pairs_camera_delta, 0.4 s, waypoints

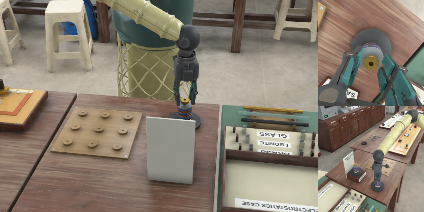R 93 -31 1518, 0 83 55, 99 -6 10, 40. Base. Camera 935, 0 -83 -56

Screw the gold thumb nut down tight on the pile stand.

position x=+1 y=+0 z=+1 rotation rx=+0.0 ry=-0.8 rz=-0.5 grip=-22 | base forward=+0 left=+0 turn_left=+0.0
